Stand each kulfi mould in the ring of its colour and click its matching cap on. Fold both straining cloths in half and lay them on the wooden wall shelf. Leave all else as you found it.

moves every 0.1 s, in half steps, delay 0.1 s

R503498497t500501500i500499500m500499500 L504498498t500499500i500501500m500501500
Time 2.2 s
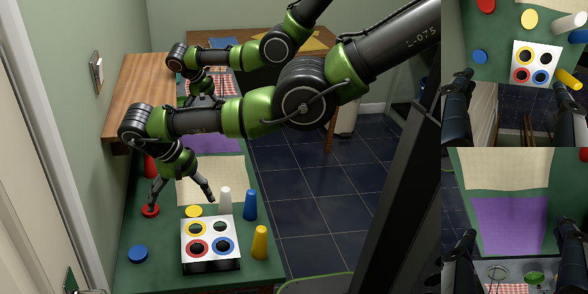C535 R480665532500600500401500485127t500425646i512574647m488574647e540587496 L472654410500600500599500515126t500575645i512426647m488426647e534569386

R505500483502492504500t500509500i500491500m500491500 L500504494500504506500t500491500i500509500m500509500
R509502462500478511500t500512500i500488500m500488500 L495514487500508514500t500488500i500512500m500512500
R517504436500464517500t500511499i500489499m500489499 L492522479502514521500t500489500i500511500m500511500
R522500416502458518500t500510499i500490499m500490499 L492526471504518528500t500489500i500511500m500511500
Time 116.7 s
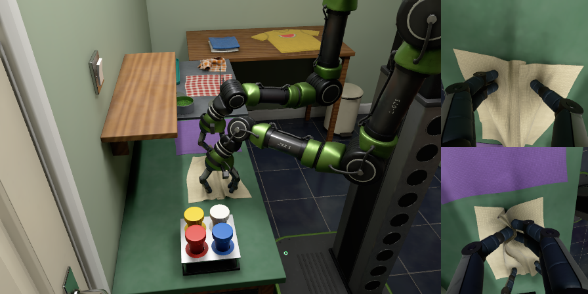C535 R490688508502600500600498501000t500490642i512503645m488503644e587640536 L495697469501600500401501485053t500535645i512465647m488465647e589640431

Lt500496501i500505500m500505500
hold
Lt500495500
Lt500495500i500506500m500505500
Lt500499500m500505500
Lm500505500
Lt500499500i500506500m500506500
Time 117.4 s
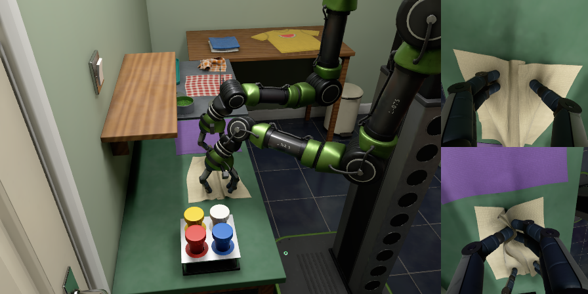C535 R490688508502600500600498501000t500490642i512503645m488503644e587640536 L495697469501600500401501484048t500535646i512468647m488471647e589640431

Lt500499500
Lt500499500i500506500m500506500
Lt500499500i500507499m500506499
Lm500502499
Lt500499500i500507499
Li500506500
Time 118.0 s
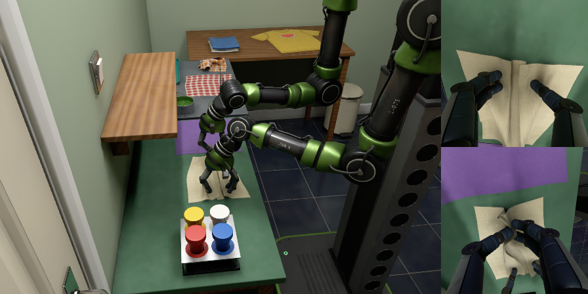C535 R490688508502600500600498501000t500490642i512503645m488503644e587640536 L495697469501600500401501484045t500535645i512472647m488474646e589640431

hold
Lt500498500i500502499m500501500
Lt500489498i500509498m500508499
Lt500480495i500515495m500514496
Lt500477494i500516495m500516495
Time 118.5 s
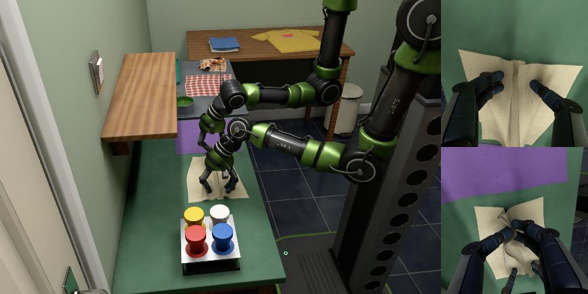C535 R490688508502600500600498501000t500490642i512503645m488503644e587640536 L495698469501600500401501484024t500524643i512483644m488483644e589640431

Lt500480494i500514496m500514496
Lt500487496i500510498m500511498
Lt500491498i500509499m500508499
Lt500493499i500508499m500507499
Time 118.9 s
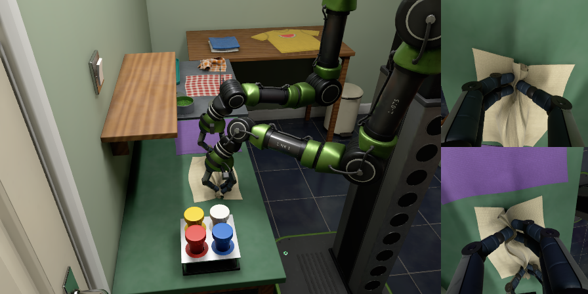C535 R490687508502600500600498501000t500490642i512503645m488503644e587640536 L496698469501600500401501485000t500510639i512493642m488494642e589640431

Lt500493499i500507499m500507499
Lt500492498i500508498m500508498
Lt500491497i500509497m500508497
Lt500490497i500510497m500509497
hold
L501498499t500490496i500510496m500510496
